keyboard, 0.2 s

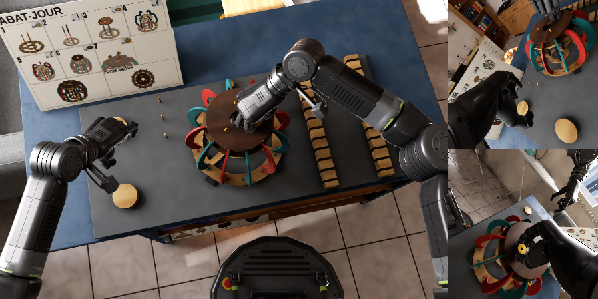R 67 959 332, 0 100 1, -88 1 -48, 17, tips 15 29 124, 24 61 126, 6 62 125, -10 40 62, -21 40 55. L -244 954 267, 0 100 0, -54 0 -84, 41, tips 16 -9 117, 15 -86 118, 6 -43 74, -10 -41 66, -22 -39 59. Base. Camera 1165, -1 96 27, 100 1 0

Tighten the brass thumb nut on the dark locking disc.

R> s1 e20 x15 ring 0 0 -2 little 0 0 -2
